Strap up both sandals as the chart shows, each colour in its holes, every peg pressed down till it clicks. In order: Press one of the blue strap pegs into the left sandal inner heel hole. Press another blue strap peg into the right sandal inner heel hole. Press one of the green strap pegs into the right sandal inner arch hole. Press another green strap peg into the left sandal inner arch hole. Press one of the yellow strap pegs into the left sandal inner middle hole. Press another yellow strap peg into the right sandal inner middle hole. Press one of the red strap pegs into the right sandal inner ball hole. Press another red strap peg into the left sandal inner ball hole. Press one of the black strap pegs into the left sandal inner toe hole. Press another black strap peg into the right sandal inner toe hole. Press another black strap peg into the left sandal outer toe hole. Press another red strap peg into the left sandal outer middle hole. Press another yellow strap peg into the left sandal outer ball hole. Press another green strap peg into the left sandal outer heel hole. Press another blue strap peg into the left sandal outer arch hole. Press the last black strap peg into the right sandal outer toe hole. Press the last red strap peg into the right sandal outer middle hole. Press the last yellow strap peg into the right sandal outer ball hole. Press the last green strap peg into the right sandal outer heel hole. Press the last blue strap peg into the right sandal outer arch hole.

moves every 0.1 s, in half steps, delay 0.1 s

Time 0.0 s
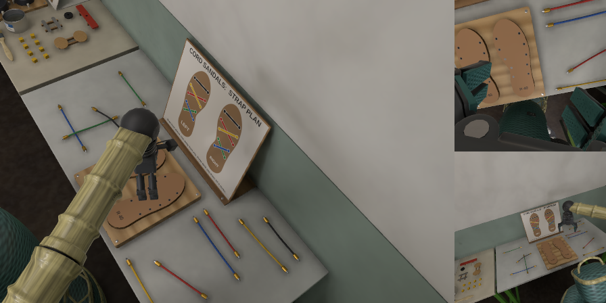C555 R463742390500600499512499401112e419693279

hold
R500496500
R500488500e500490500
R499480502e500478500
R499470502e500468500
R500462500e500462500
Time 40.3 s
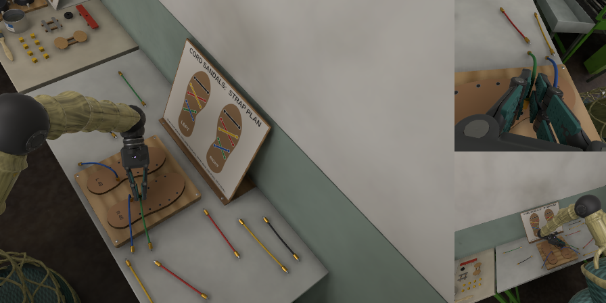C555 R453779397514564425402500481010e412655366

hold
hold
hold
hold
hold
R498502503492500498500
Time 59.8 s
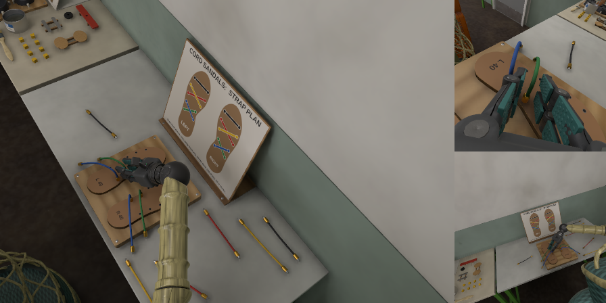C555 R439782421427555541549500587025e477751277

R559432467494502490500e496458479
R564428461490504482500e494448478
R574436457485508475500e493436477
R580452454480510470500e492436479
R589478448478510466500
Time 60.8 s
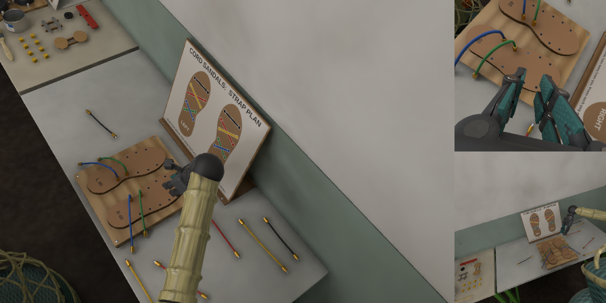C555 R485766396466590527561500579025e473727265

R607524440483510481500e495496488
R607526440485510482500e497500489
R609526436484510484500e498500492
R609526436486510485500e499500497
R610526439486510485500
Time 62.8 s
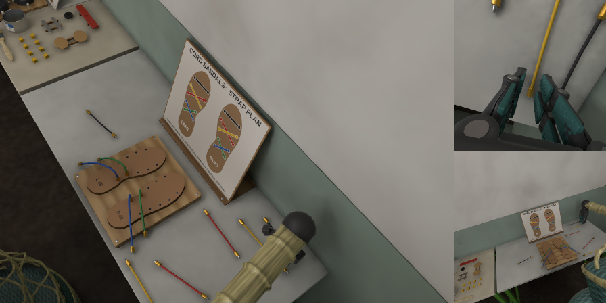C555 R561789353500600500577500564025e475731270

R503530511
R501528505500498500500
R499520502
R499512502500500500475e499514497
hold
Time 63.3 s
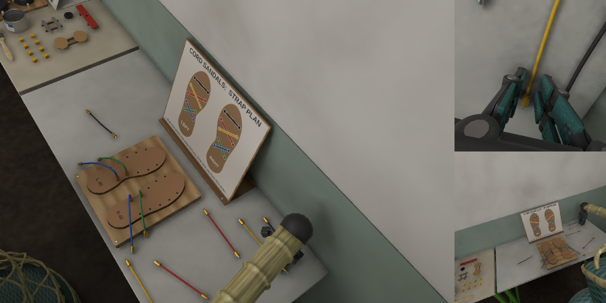C555 R562796354500600500576500565025e475734271

hold
hold
hold
R497488501
R497474501500498500500
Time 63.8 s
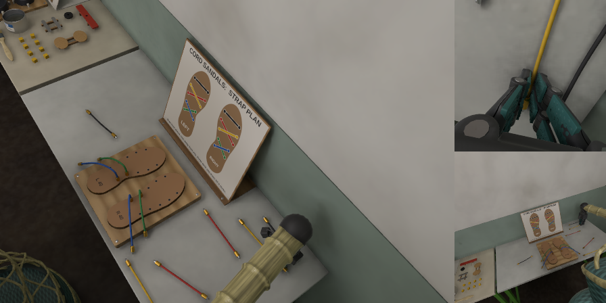C555 R562797355500600500576500565010e475734271

R493448505
R488424509500498500500
R482402515500498500500e495466501
R478388517500496500500e494460506
R472382521e493454508
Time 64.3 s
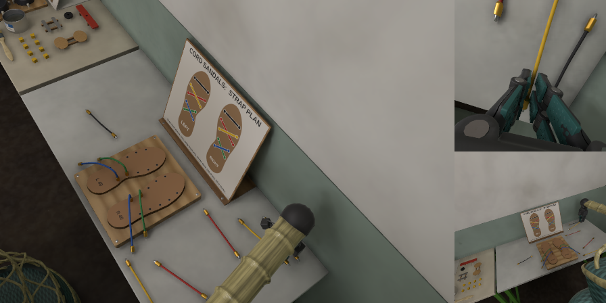C555 R559778357501600500574499567010e474725271

R463386524501496503500e492454509
R451398532502496504500e493460508
R441414542506496506500e494468506
R426436552508494510500e497478505
R414452561511494513500e496486502
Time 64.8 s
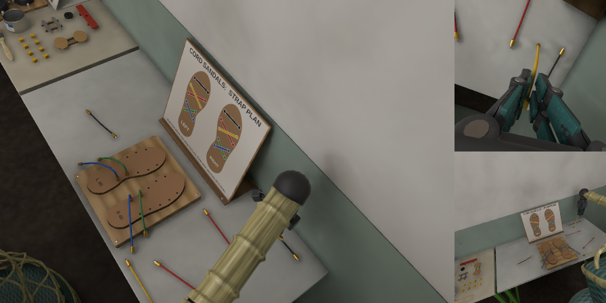C555 R546751365498600504572499570010e472715272

R406460566513496514500e497492501
R401464567514496515500e498496499
R398466568514496515500e499496502
R399466566514496515500e500496504
R399466566514494515500e500496507
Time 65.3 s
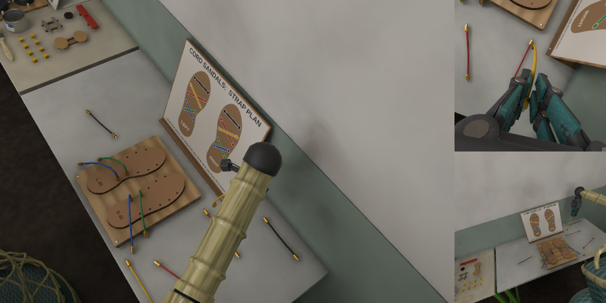C555 R520740382486598514569499573010e471713272

R397466565513494517500e502498513
R396470567513496517500e504502516
R398476568513496517500
R398482568513494517500
R397488569515494518500e506508522
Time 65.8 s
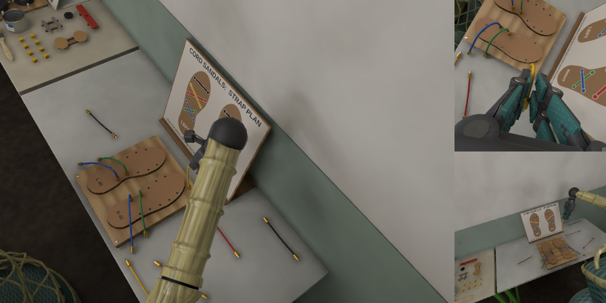C555 R492732400472593524565500576010e472712277

R397494569516496516500e507512523
R397498569513496517500e508514526
R397498569513496517500e509514533
R399502570513496517500e509518536
R400512569513496517500
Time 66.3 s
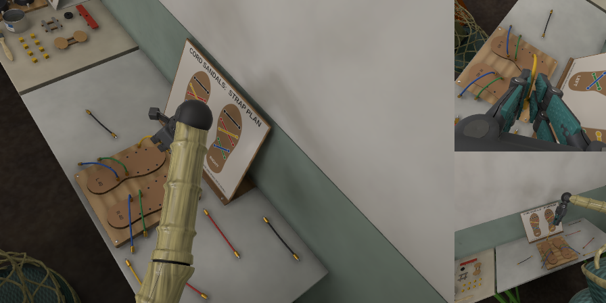C555 R464731418459585533562500578010e474714285

R401520567513496517500
R403532566515496518500e511534537
R406542566513496517500e512544542
R412550564513496517500
R417554558511496516500
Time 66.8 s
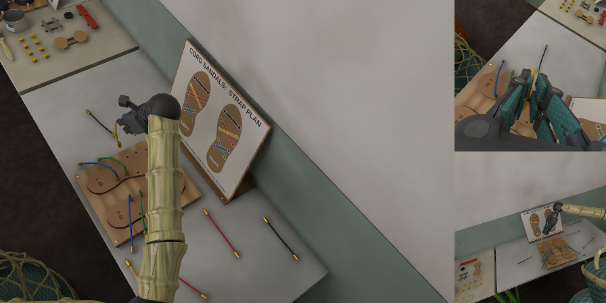C555 R438738436445574540559500581010e477722296

R439558541510498515500
R466562519507498511500e509556508
R497566494505500507500
R520570474504500505500
R534570462
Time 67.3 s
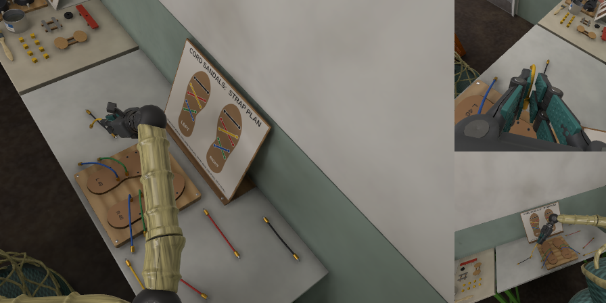C555 R429755441438565543557500582010e478734296

R539572458e501544454
R540570459e499542453
R537568464e498534460
R532558470e498528468
R524544479
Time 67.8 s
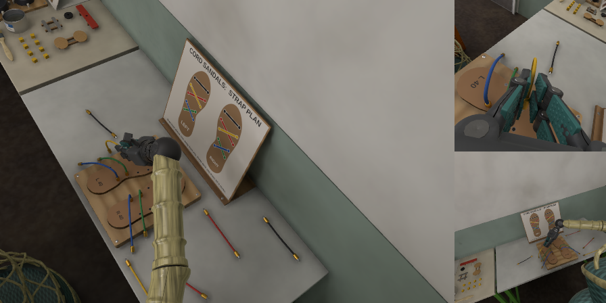C555 R439774430437564544557500582010e478745284

R515530486
R507516492
R502508497
R500502500
R499500502498500499500
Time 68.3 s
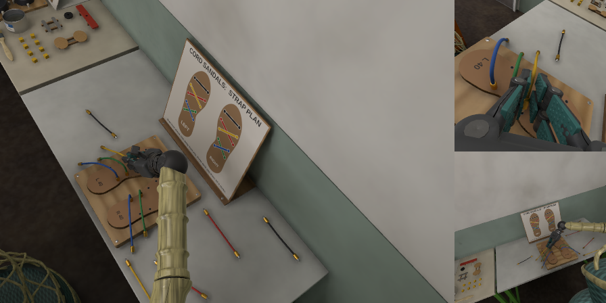C555 R442779427437564544557500582010e478747282

hold
R499500502502500501500
R503502499507500509500
R506506497510500515500
R504510498507500511500
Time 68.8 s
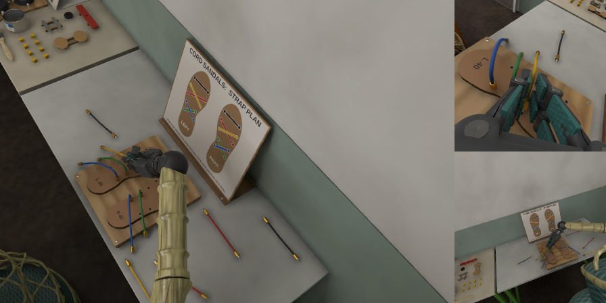C555 R442780427435561545557500582010e478750281

R500510500
R497506501e499512497
R499506502
R500506500
R501504498
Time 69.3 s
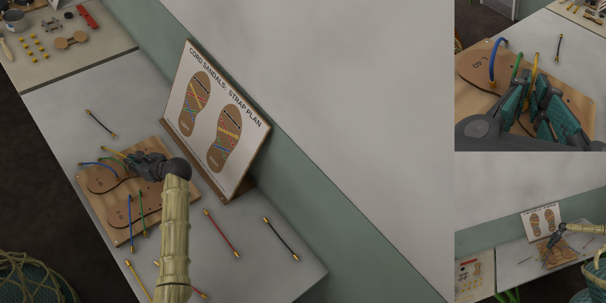C555 R442782427433557547557500582010e478753281

R506502497
R510502494
R512502491
R514502492
R514502492
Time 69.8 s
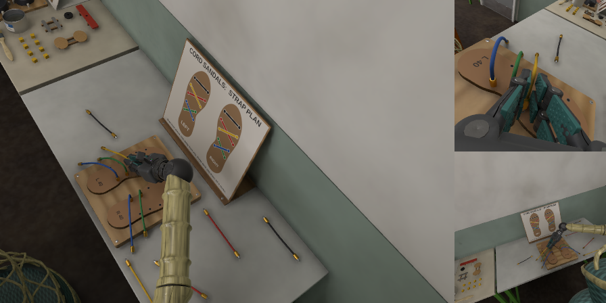C555 R443782427432556547557500582010e478753279

R514502492
R511502493
hold
R505504496
hold
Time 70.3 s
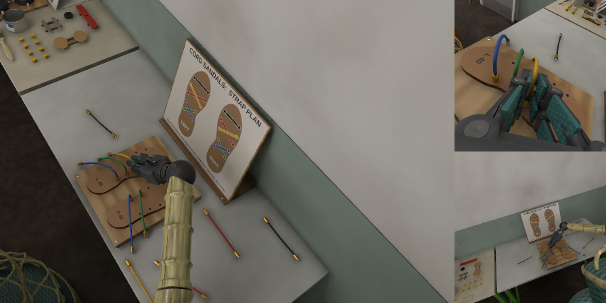C555 R445781426432557547557500582010e477753278

hold
hold
R500506500
R496508502
R496512502500500500500
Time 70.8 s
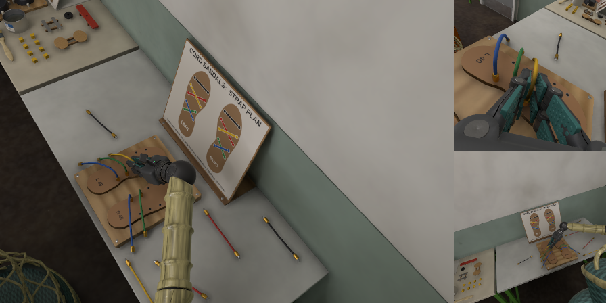C555 R445782425433557547557500582010e477753278

R497514501
R497518501
R496524502
R496522502
R499516502
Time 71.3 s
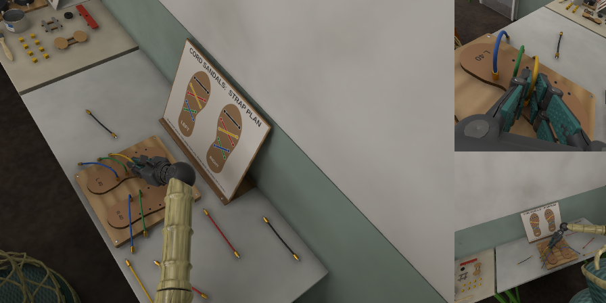C555 R445783425433557548557499582010e477754278

R499514502
R497510501
hold
hold
R500500500500500500500
hold
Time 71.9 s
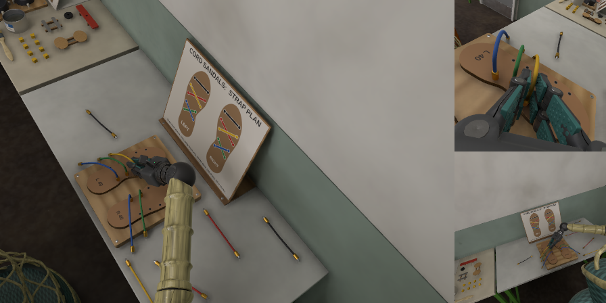C555 R445783425433557547557499582010e477754278

hold
hold
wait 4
R500500500500500500514
hold
hold
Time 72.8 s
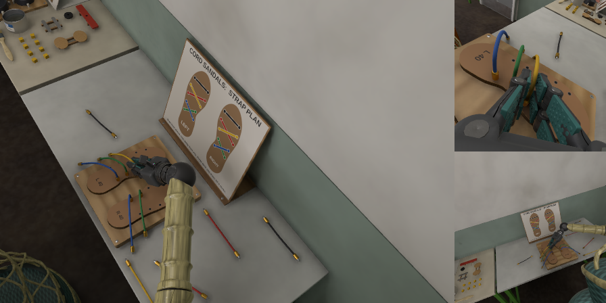C555 R445783425432556548557499582020e477754278

hold
R500498500
R505496496498500499500
R513488489
R527472481498500499500
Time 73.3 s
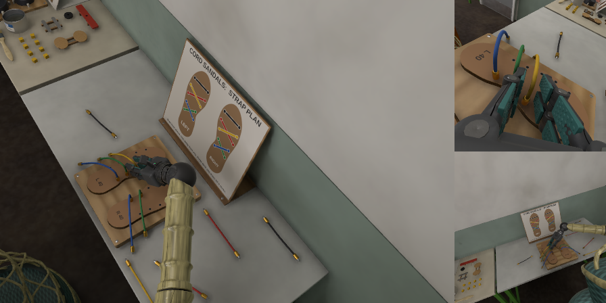C555 R446783425433557547557499582025e477753277

R537456473498504499500
R536446466496516495500
R528446463492528490500e487456444
R517450463486542485500e480440431
R505456468481554484500e476426430
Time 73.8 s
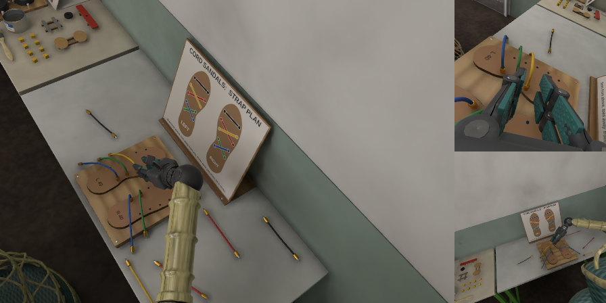C555 R455771416444563554569500572025e474742264

R498460468479560485500e474420441
R495468469478562487500e474420457
R498478468476564490500e476420470
R500484465474566494500e479424485
R498492460473566495500e483436497
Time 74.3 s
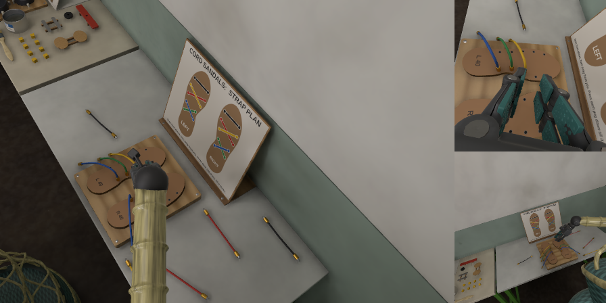C555 R455763407486579559597500522025e467720253

R497500457472568500500
R501506454472570504500
R503506451473570507500e491448520
R503508448473570510500e494458522
R503510448473570514500e496464523
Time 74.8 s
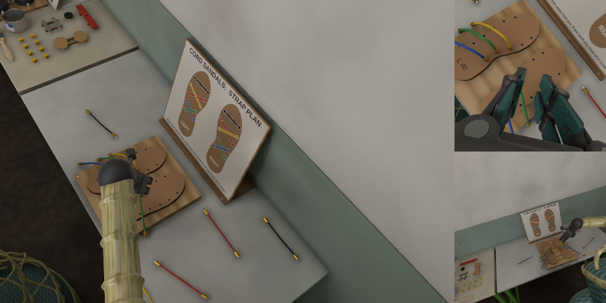C555 R455763394516592537591501459025e464707255

R504510446475570518500e495470520
R505508445477570519500e495478509
R502508441481570521500e495488497
R501510438483570525500
R503514439488570525500
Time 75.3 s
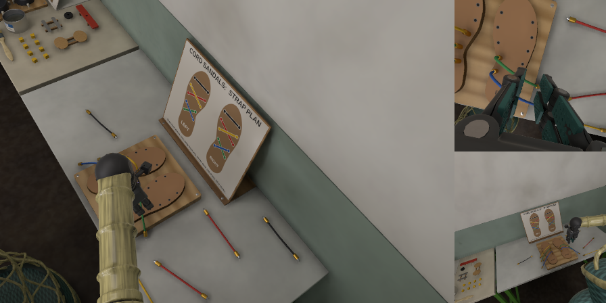C555 R456766379514599508546501411025e462702254

R502518441493570524500e490516462
R498524441497572517500e489524456
R496530444498572511500e485522450
R494536448499572506500e485526450
R493540449499574502500e484528451
